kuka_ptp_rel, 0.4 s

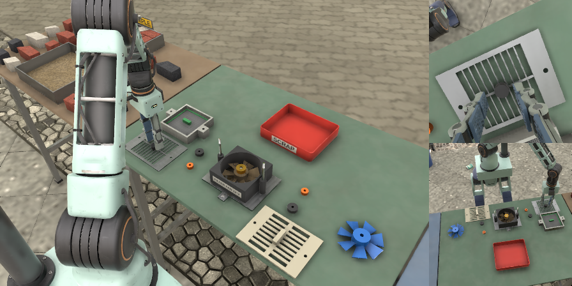R joints -34 37 11 100 -9 44 59, 401 344 41, 0 0 -100, 16 99 0, 42. Torso joints 327. Base. Camera -88 -404 812, 52 52 -68, 67 -74 -6

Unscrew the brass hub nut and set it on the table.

PTP_REL {A1 0.61, A2 -9.78, A3 -9.08, A4 4.92, A5 7.86, A6 4.19, A7 23.96}
